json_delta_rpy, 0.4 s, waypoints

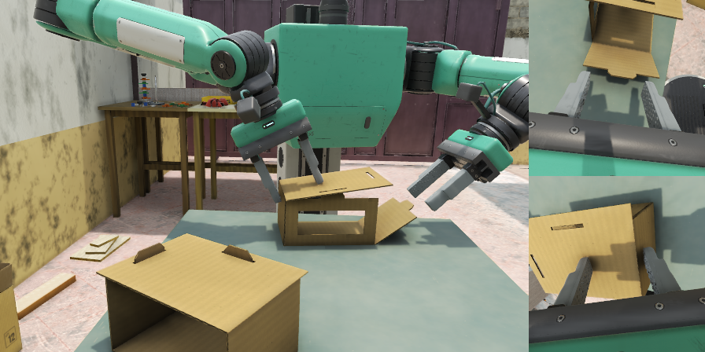R 524 -215 83, 7 42 -90, -12 -90 -43, 60. L 553 -9 66, -9 -72 -69, -99 13 0, 60. Camera 1132 -382 254, -95 18 -24, 19 98 1

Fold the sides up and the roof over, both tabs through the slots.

{"right": {"position": {"x": 0.2, "y": -0.1, "z": -0.6}, "rotation": {"roll": -0.1, "pitch": 0.0, "yaw": 0.0}}, "left": {"position": {"x": -7.5, "y": -19.6, "z": -41.4}, "rotation": {"roll": -0.3, "pitch": 0.1, "yaw": -0.1}}}
